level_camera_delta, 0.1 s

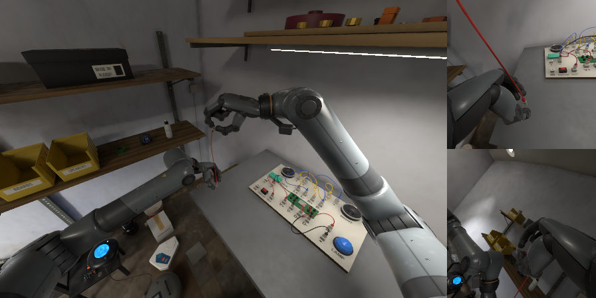R -31 196 375, -66 74 11, -73 -67 12, 1, tips 17 33 108, 25 55 110, 6 45 65, -13 42 58. L -37 501 439, 34 93 -16, -38 -2 -92, 29, tips 17 -24 123, 26 -69 124, 6 -70 124, -13 -41 67. Base. Head 0 36. Camera 1471, 0 59 81, 100 0 0

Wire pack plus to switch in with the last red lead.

R500500500500500500499t501505498i500496498m500500500r500499501 L499500502500500500499t500500500i500500500r500500500 B500500500
